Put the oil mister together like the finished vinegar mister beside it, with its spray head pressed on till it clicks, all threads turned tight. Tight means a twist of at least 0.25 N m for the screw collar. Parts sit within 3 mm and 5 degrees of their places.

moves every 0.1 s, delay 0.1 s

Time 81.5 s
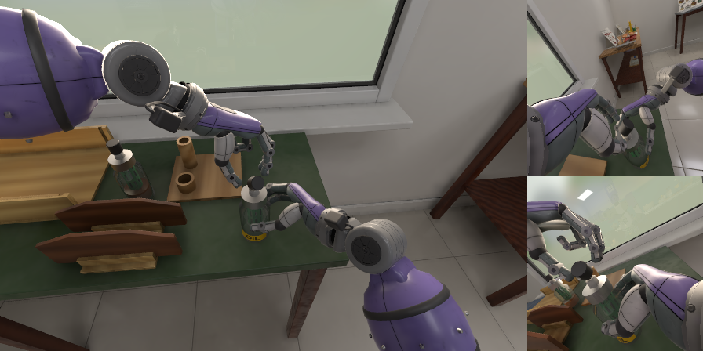C547 R496601320411545504504500600052t515512624i521579625m504580625r488577622e565604228 L493577323515597483416503445039t517478624i523426625m507422625r490458560e406518277

L503500498504500503500t499501500m500504500r500501504
L504499496507500506500
L505499494509500508500m500501500
L505499494509500509500i500501500
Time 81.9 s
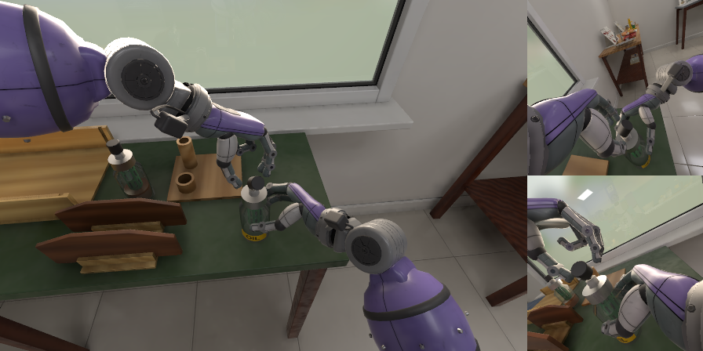C547 R496601320411545504504500600052t515512624i521579625m504580625r488577622e565604228 L494577322511599488416503445038t515479624i524426625m507426625r490460565e406514277

L505499495508500508500e512476501
L504499497506500505500
hold
hold
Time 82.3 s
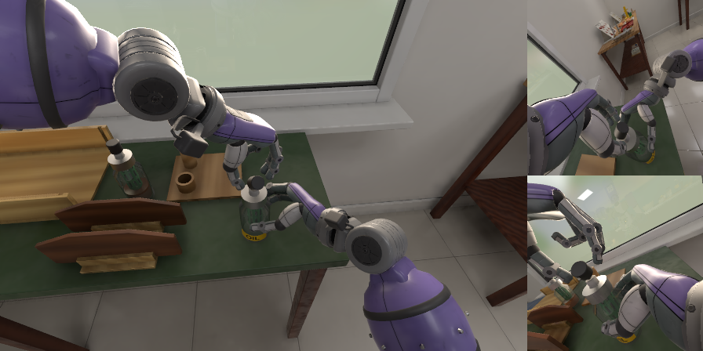C547 R496601320411545504504500600052t515512624i521579625m504580625r488577622e565604228 L495576320500600500416500445038t515479624i524427625m506427625r490460566e410505277

hold
L500501499505500504500
L501501497510499507500
L503500496512499509500
